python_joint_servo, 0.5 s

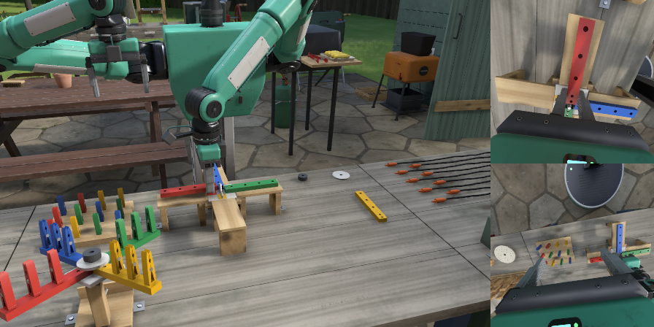R joints 118 66 -83 129 -60 107 -112, 383 -291 321, 0 1 -100, 0 100 1, 110. L joints 124 -10 -135 88 -42 50 156, 537 -104 104, 0 -1 -100, -100 0 0, 21. Torso joints 569. Base. Camera 1353 -202 566, -87 21 -44, 24 97 -1
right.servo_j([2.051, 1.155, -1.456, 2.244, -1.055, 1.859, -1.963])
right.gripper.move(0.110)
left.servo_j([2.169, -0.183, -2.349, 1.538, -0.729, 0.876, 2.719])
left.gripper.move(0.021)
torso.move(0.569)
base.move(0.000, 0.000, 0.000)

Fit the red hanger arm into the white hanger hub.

left.servo_j([2.156, -0.193, -2.358, 1.534, -0.735, 0.863, 2.724])
left.gripper.move(0.000)
